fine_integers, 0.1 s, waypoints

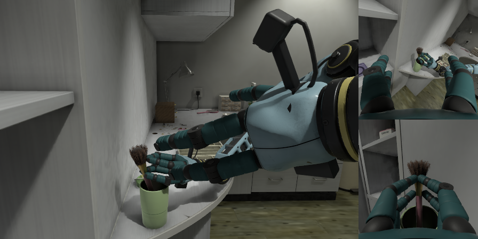R 559 -221 162, 85 45 28, 47 -88 -2, 0, tips 19 -7 131, 19 6 131, -19 15 131, -19 -12 131. L 455 29 325, 53 -80 -28, -73 -60 32, 112, tips 19 66 131, 19 -66 131, -19 -66 131, -19 66 131. Camera 505 294 399, -3 -97 -22, -100 3 1
55945,-22110,16176,-16312,-3885,-21627,0,1856,-727,13070,1857,599,13052,-1857,1498,13089,-1857,-1227,13086,45450,2889,32495,19464,-6472,12189,11170,1857,6612,13103,1857,-6616,13100,-1857,-6616,13100,-1857,6616,13100

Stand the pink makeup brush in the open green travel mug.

55925,-22131,16238,-16316,-3886,-21630,3105,1856,-2389,13074,1857,2331,13057,-1857,2422,13075,-1857,-2460,13071,45452,2860,32499,19452,-6472,12200,11170,1857,6612,13103,1857,-6616,13100,-1857,-6616,13100,-1857,6616,13100
